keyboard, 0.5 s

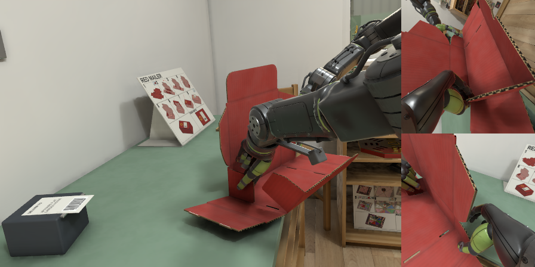R 220 301 940, -13 90 -41, -97 -3 25, 56, tips 15 11 124, 23 83 125, 6 83 125, -10 40 66, -22 39 60. L 75 315 711, -46 87 18, -37 0 -93, 0, tips 4 -37 122, 21 -44 123, 3 -52 124, -10 -43 56, -22 -42 50. Base. Camera 1132, -2 25 97, 100 10 0

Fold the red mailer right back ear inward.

R> s1 x1 L> thumb 1 2 1 middle 0 1 -1
